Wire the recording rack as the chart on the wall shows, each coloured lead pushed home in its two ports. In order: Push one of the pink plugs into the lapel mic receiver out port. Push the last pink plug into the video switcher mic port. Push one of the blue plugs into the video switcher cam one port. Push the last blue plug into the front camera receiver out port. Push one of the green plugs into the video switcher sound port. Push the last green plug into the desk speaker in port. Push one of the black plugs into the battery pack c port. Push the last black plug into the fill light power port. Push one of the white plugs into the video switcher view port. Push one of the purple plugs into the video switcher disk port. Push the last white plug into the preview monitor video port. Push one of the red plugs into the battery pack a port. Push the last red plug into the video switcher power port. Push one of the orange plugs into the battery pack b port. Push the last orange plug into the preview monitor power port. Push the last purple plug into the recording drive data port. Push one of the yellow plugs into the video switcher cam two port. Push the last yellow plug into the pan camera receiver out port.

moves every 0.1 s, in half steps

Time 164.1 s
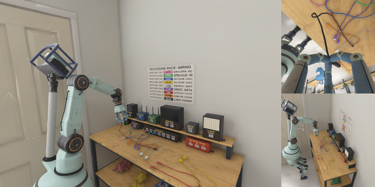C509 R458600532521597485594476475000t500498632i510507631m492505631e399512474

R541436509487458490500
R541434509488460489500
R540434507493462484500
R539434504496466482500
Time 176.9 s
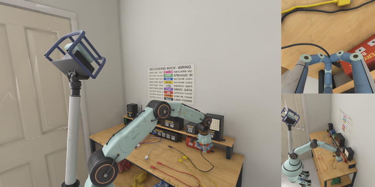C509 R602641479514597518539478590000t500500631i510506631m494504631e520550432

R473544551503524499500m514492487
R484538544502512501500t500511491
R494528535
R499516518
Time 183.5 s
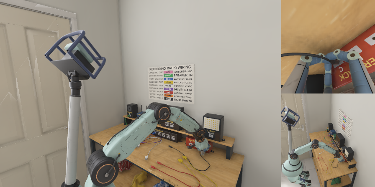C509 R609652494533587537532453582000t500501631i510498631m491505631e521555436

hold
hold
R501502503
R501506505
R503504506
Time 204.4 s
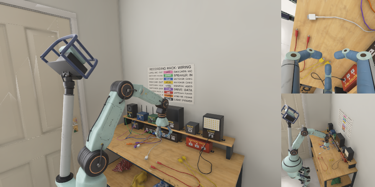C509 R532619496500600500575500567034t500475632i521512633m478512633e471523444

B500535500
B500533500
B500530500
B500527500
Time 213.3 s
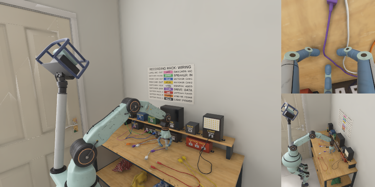C509 R543654521500600500501500600053t500466640i530517640m470517640e480553476

Rt500487501i509506502m491505502
Rt500493499i507505502m492504502
Rt500499498
Rt500503497
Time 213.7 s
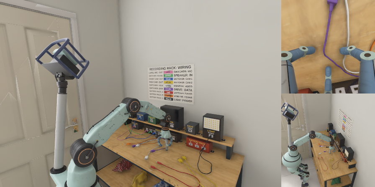C509 R543654521500600501501499600067t500456639i535520640m465520640e480553475

Rt500504501i505503502
Rt500503503i505502502m495502502
R500508500t500502503i504502502
Rm496502502
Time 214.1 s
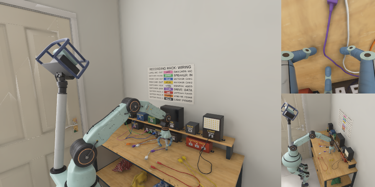C509 R543654521500600501501499600066t500460640i536521641m464521641e480553475

R499506502t500501501
R499504502
Ri502501501m498501501
R500502500t500501500i501500501m499500501
R500500500i500500501m500500501
R500498500
Ri499499500m501500500
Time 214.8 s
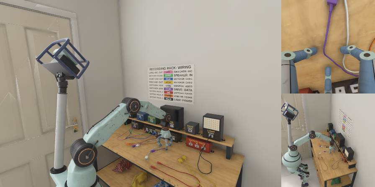C509 R543654521500600500501500600066t500461641i537521642m463521642e480553475

R500498500i498499499m502499499
R500496500i497498499m503499499
R500494500i498499499
R500492500
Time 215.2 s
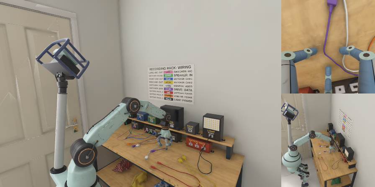C509 R543653521500600500501500600063t500461641i534520641m466520641e480552475

R500488500
R500480500
R500474500
R500482500
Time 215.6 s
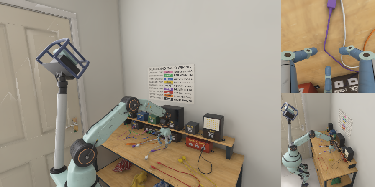C509 R543648521500600500501500600062t500461641i534520641m466520641e479551475

hold
hold
R496488495499534497500t500502498i495497493m505497493
R490478490499570497500t500510493i489494491m510494491
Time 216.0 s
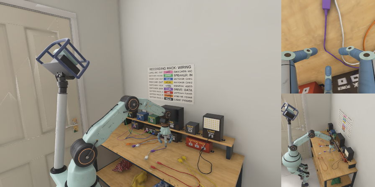C509 R542646521501600500519500598056t500463640i531518638m469518638e478549474

R486482485501582498500t500511492i490494493m510494493
R485490482501582498500i497498497m505497497
R485494482499584497500i496498499m504497499
R484496484499584497500t500502500
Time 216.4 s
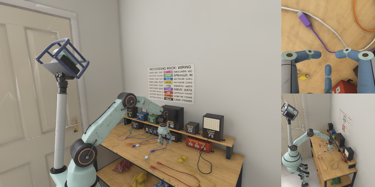C509 R539644517503600499574499567038t500473633i524514633m477513633e474544472

R484498484498584499500t500500501i499499499m501499499
R486500485498584499500t500496502i495497498m505497498
R486500485498582499500t500502499i499500500m501500500
R486500485497582498500
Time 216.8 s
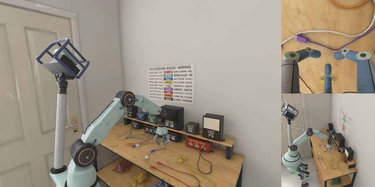C509 R536644513503600496599498510033t500473634i520512632m480512632e472541470

R486502485497584498500
R487502486498584499500
R487502486497584501500
R487502486497584501500
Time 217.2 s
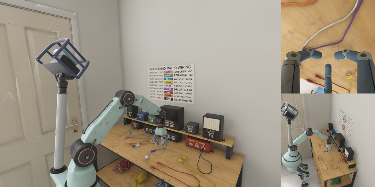C509 R533644510500600493586497448033t500475632i521513632m479512632e471540470

R486502485497584501500
R487500483497584501500
R487502483497584501500
R485502482498584503500
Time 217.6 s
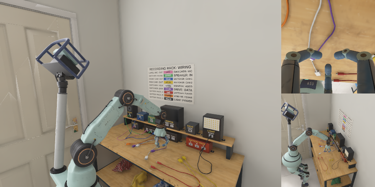C509 R529645507495600494537496407033t500475632i521513632m479512632e471538468

R485502482498584503500
R484502479498584503500
R481502477499584502500
R479502476499578502500
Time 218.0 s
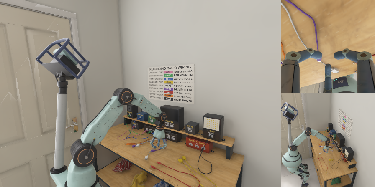C509 R525645502490599498474495403033t500475632i521513632m479512632e470536465

R487502486499548502500
hold
hold
hold
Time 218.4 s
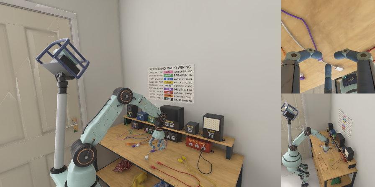C509 R524645501489599499461495408033t500475632i521513632m479512632e470534464

R478464485500492500500
R454432472501482503500
R431430456502462504500
R419450449503444506500
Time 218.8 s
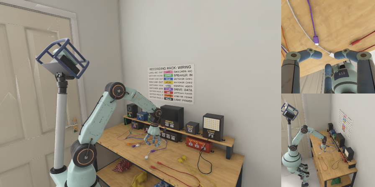C509 R513633494488599499481496402033t500475632i521513632m479512632e460525458

R427504454503446506500
R443554463501458505500
R466568478500478504500
R484554491
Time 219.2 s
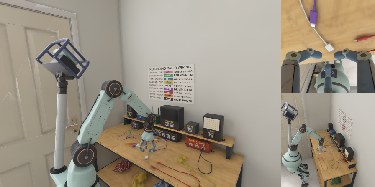C509 R502643487485599496507497400033t500475632i521513632m479512632e456522456

R495530497
hold
hold
hold
R499512513500496500500t500498500i503501500m498501500
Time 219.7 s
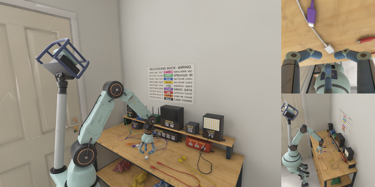C509 R502645487485599496507497400033t500475632i521513632m479512632e457523457

R500524525500494500500
R500530525500494500500t500498500i502501500m498501500
R501532519
R501530510
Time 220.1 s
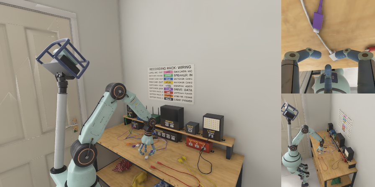C509 R502651492485599495510497401038t500473632i524514632m477514633e461527461

R499526502
R500520500
R500516500
R500510500
